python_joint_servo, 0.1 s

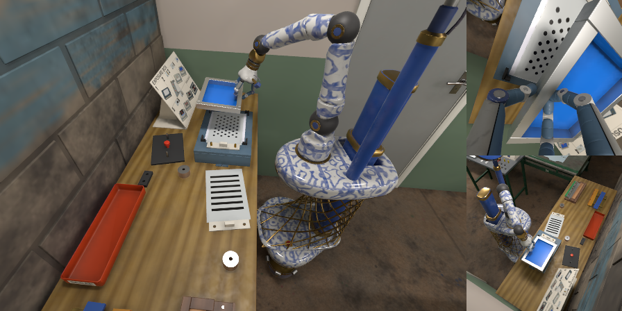R joints 58 1 13 117 16 48 -47, 386 -256 1059, 33 -4 -94, 93 -12 33, 17, tips 0 -22 145, 6 12 142, -7 12 142. Torso joints 519. Base. Camera 499 760 1612, -7 -73 -68, -100 6 3
arm.servo_j([1.014, 0.018, 0.226, 2.039, 0.275, 0.831, -0.817])
arm.gripper.move(0.017)
arm.move_thumb(0.000, -0.022, 0.145)
arm.move_index(0.006, 0.012, 0.142)
arm.move_middle(-0.007, 0.012, 0.142)
torso.move(0.519)
base.move(0.000, 0.000, 0.000)

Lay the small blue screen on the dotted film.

arm.servo_j([0.982, -0.066, 0.245, 2.199, 0.304, 0.745, -0.794])
arm.gripper.move(0.002)
arm.move_thumb(0.000, 0.002, 0.132)
arm.move_index(-0.010, -0.005, 0.128)
arm.move_middle(0.008, -0.005, 0.128)
